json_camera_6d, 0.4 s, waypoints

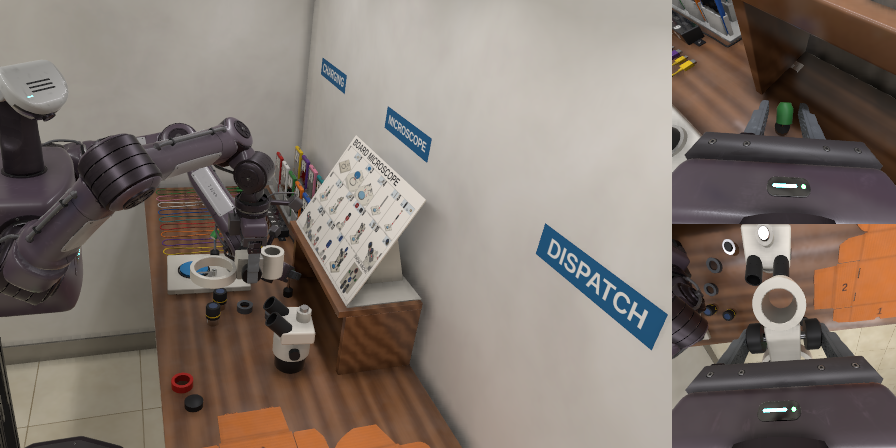R -182 84 1200, -12 88 45, 27 47 -84, 92. L -130 136 1625, 44 27 86, 77 37 -52, 42. Base. Camera 942, 11 -89 -45
{"right": {"position": [-0.182, 0.084, 1.200], "rotation": [0.956, -0.022, 0.294, 0.269, 0.469, -0.841], "gripper": 0.092}, "left": {"position": [-0.130, 0.136, 1.625], "rotation": [0.450, -0.892, 0.044, 0.775, 0.366, -0.516], "gripper": 0.042}, "base": [0.000, 0.000, 0.000]}

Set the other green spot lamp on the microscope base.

{"right": {"position": [-0.182, 0.082, 1.200], "rotation": [0.956, -0.022, 0.294, 0.269, 0.469, -0.841], "gripper": 0.075}, "left": {"position": [-0.130, 0.136, 1.625], "rotation": [0.449, -0.893, 0.044, 0.775, 0.364, -0.517], "gripper": 0.008}, "base": [0.000, 0.000, 0.000]}
